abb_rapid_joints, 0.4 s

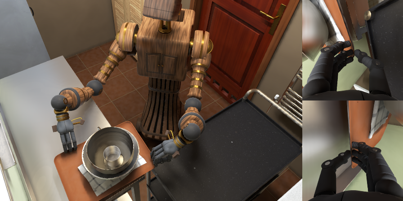R joints 53 23 75 42 -87 -40, 788 -344 94, 66 33 -68, 48 51 72, 0, tips 0 -11 143, 23 4 145, 0 3 146, -23 3 145. L joints 59 -2 68 35 -98 -56, 771 81 95, 36 -59 -72, -16 72 -68, 0, tips 0 13 144, 23 -12 147, 0 -4 146, -23 -3 143. Torso joints 606. Camera 1288 154 1180, -62 -12 -77, -19 98 0
T_ROB_R: MoveAbsJ [52.6,22.9,75.3,42.1,-87.0,-39.6], vmax, fine, tool0;
T_ROB_R: g_MoveTo 0.0;
T_ROB_R: Set_thumb [0.0,-10.9,143.1];
T_ROB_R: Set_index [23.0,3.9,145.3];
T_ROB_R: Set_middle [0.0,3.3,146.1];
T_ROB_R: Set_ring [-23.0,2.9,145.4];
T_ROB_L: MoveAbsJ [59.1,-1.9,68.3,35.2,-98.0,-56.3], vmax, fine, tool0;
T_ROB_L: g_MoveTo 0.0;
T_ROB_L: Set_thumb [0.0,12.7,144.1];
T_ROB_L: Set_index [23.0,-12.0,146.8];
T_ROB_L: Set_middle [0.0,-3.9,145.5];
T_ROB_L: Set_ring [-23.0,-3.4,143.4];
Set_torso [606.2];

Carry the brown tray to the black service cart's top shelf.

T_ROB_R: MoveAbsJ [43.5,17.8,96.4,31.8,-92.9,-24.2], vmax, fine, tool0;
T_ROB_R: Set_thumb [0.0,8.6,132.5];
T_ROB_R: Set_index [23.0,-6.5,140.4];
T_ROB_R: Set_middle [0.0,-8.3,140.1];
T_ROB_R: Set_ring [-23.0,-6.5,140.9];
T_ROB_L: MoveAbsJ [63.5,4.9,59.2,43.8,-100.1,-67.5], vmax, fine, tool0;
T_ROB_L: Set_thumb [0.0,-11.4,130.4];
T_ROB_L: Set_index [23.0,6.7,138.3];
T_ROB_L: Set_middle [0.0,0.7,143.4];
T_ROB_L: Set_ring [-23.0,-2.5,143.4];
